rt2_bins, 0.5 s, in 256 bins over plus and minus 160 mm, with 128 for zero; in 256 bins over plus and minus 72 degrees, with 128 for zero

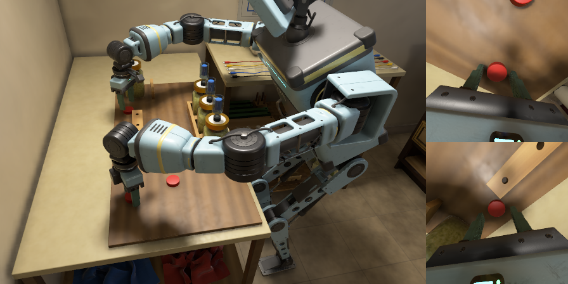R 666 -244 54, 0 1 -100, 51 86 1, 57. L 660 212 28, 0 1 -100, -34 94 1, 57. Base. Camera 595 833 735, -20 -74 -64, -97 22 5

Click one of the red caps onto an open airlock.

0 128 128 128 128 128 128 123 128 128 127 128 128 128 187 128 128 128
